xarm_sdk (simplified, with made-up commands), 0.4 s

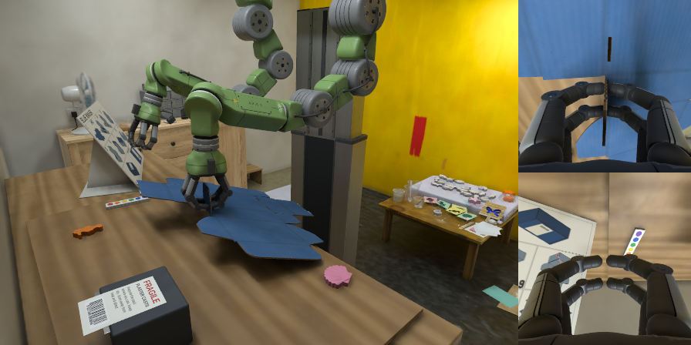R 499 -322 154, 42 -6 -91, 14 99 0, 4, tips 18 -10 130, 18 10 131, -18 10 131, -18 -10 131. L 539 80 85, 6 -2 -100, -93 37 -6, 0, tips 18 8 130, 18 -6 131, -18 -6 130, -18 8 131. Base. Camera 978 687 442, -68 -65 -34, -69 72 -2
right.set_servo_cartesian([498.6, -322.1, 154.5, -179.9, 25.1, 172.0])
right.set_gripper_position(28)
right.move_thumb(18.4, -10.0, 130.4)
right.move_index(18.4, 10.2, 130.5)
right.move_middle(-18.4, 9.9, 130.8)
right.move_ring(-18.4, -10.4, 130.7)
left.set_servo_cartesian([538.6, 79.8, 85.4, -176.4, 0.0, -111.5])
left.set_gripper_position(0)
left.move_thumb(18.4, 7.6, 130.0)
left.move_index(18.4, -6.1, 130.5)
left.move_middle(-18.4, -6.3, 130.4)
left.move_ring(-18.4, 7.9, 130.9)
base.move(0.0, 0.0, 0.0)

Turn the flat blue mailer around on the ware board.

right.set_servo_cartesian([498.8, -322.1, 154.3, -180.0, 25.1, 172.0])
right.set_gripper_position(29)
right.move_thumb(18.4, -10.0, 131.2)
right.move_index(18.4, 10.4, 130.7)
right.move_middle(-18.4, 10.4, 131.2)
right.move_ring(-18.4, -10.2, 131.0)
left.set_servo_cartesian([533.3, 17.2, 85.7, -175.9, -0.3, -142.8])
left.move_thumb(18.4, -6.9, 118.1)
left.move_index(18.4, 17.8, 111.2)
left.move_middle(-18.4, 17.4, 112.0)
left.move_ring(-18.4, -17.2, 110.7)
base.move(-0.1, -0.1, 0.0)
